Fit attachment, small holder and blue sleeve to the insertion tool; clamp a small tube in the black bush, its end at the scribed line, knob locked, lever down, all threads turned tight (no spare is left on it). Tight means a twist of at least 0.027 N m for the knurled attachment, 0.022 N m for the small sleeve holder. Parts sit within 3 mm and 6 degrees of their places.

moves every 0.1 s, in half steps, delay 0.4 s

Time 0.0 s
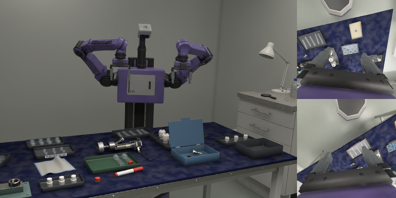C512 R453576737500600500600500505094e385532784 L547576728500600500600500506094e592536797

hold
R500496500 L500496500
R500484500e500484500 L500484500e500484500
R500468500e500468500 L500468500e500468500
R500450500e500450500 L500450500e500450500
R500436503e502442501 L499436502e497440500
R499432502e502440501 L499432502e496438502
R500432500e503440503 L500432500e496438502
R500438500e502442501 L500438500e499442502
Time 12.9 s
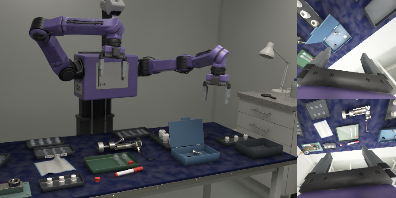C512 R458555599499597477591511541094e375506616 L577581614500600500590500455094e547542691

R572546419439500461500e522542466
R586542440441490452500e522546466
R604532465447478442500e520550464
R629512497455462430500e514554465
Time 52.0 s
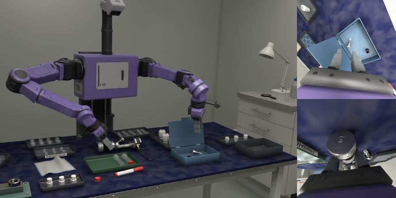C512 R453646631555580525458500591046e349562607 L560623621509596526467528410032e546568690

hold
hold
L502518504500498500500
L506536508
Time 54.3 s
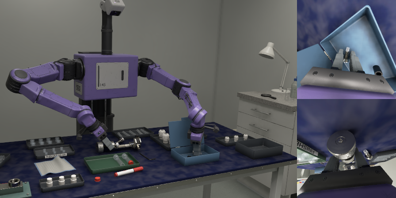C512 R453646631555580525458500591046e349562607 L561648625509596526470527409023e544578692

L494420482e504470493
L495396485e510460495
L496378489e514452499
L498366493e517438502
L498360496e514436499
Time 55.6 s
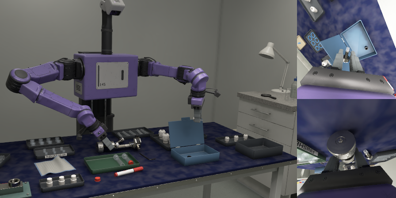C512 R453646631555580525458500591046e349562607 L557601622509597524472526407023e549555692

L355502528489466501500
L353502527490466502500
L353502527489466501500e494486492
L353502527490466502500e489488485
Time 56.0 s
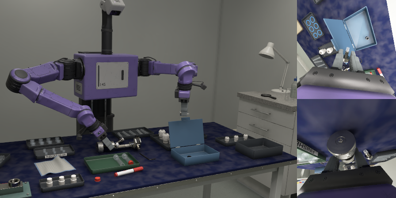C512 R453646631555580525458500591046e349562607 L537598626506598520487521403023e552551696

L353504527489466501500e484488479
L353504527489466501500e478486470
L356508526489466501500e475486468
L366518524490468502500e470496461
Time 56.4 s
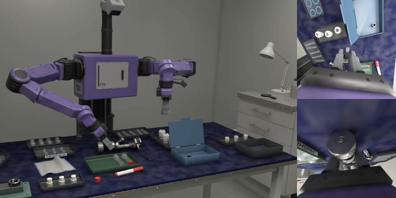C512 R453646631555580525458500591046e349562607 L514598630503599515506515401023e552548696

L384546522490472502500
L403576517493478502500
L423606513493482502500e478556468
L437622512494486500500e475572471
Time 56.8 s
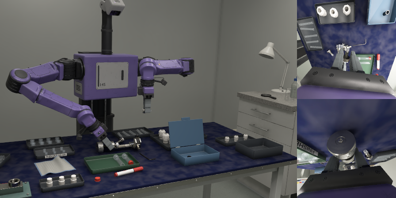C512 R453646631555580525458500591046e349562607 L492599635501600509524509403023e548546691

L443630511494486500500
L447630510494488500500
L454610508496490502500e477562483
L465584504496492502500e481552489
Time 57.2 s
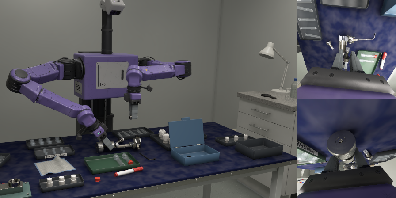C512 R453646631555580525458500591046e350562607 L478613637500600506535506406023e544552686

L479552503
hold
hold
hold
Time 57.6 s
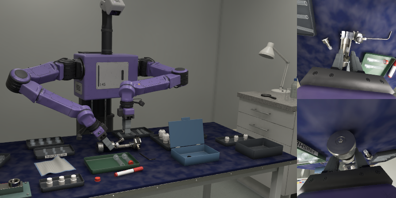C512 R453646631555580525458500591046e349562607 L470631638499600504540504409023e540563682

hold
L501514498
L501530498
L500548497
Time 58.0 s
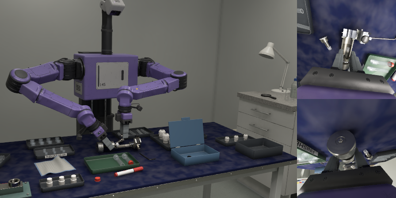C512 R453646631555580525458500591046e349562607 L469635639499600503541503409023e539565682

L498554499e495534503
L497548497e495532503
L497534497e493528502
L494520495e493516499
L491508495
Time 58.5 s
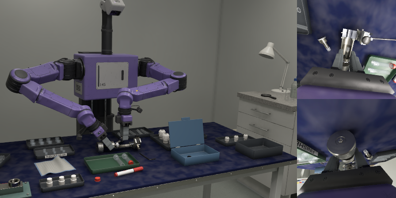C512 R453646631555580525458500591046e349562607 L469639638499600503541503409023e538568682

L491502495
hold
hold
hold
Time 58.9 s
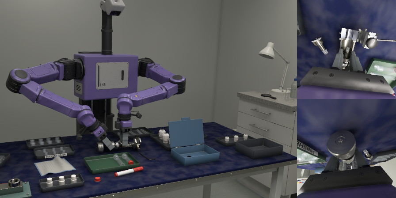C512 R453646631555580525458500591046e349562607 L468645638499600503541503409023e537572682

L494500500
L495500503
L493500508
L492502509500500503500
L495500506
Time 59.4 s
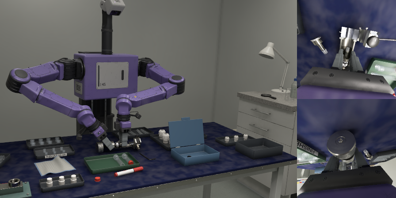C512 R453646631555580525458500591046e349562607 L468645638500600503541503409023e536571681

L498500499
L501500493
L502500489
L501500493
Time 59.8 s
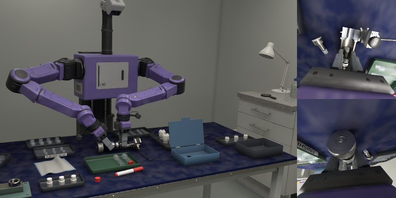C512 R453646631555580525458500591046e349562607 L467645639499600503542503409023e536571681

L497500500
L493500508
L492500509
L496500505
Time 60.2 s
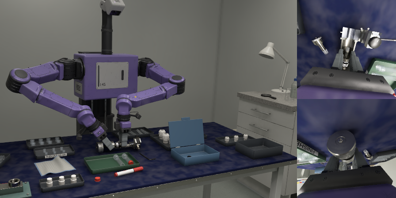C512 R453646631555580525458500591046e349562607 L468645638499600503541504409023e536571681

L499502502
L501502496
L502502494
L501502496
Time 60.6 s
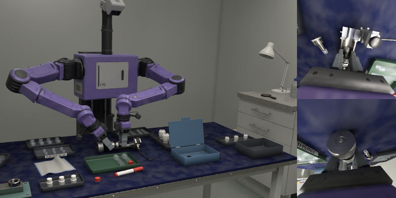C512 R453646631555580525458500591046e349562607 L467646638499600502542503409023e536571681

L500502500
L498502506
L498502509
L498504506e502508504
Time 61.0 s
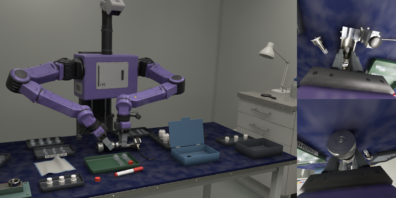C512 R453646631555580525458500591046e349562607 L467646638498600503541504409023e536571681

L502504501
L503504497
L504504495
L503504497
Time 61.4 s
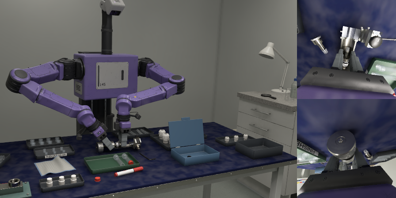C512 R453646631555580525459500591046e349562607 L467646638499600502542503409023e537571681

L502504501
L500504503
L499504504
L497504503
